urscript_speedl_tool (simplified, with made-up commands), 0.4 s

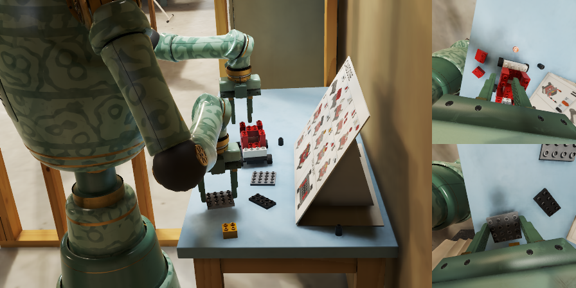R -44 654 1119, 0 100 0, 99 0 12, 63. L 27 593 1428, -1 100 1, 100 0 4, 35. Base. Camera 1440, -3 42 91, 100 8 0

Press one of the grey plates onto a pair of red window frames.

right: speedl(in_tool([0.208, 0.110, -0.170, 0.01, 0.00, 0.07]), a=5)
right: rq_move(133)
left: speedl(in_tool([-0.041, -0.131, -0.014, 0.00, 0.01, 0.20]), a=5)
left: rq_move(65)
set_base([0.000, 0.000, 0.000])
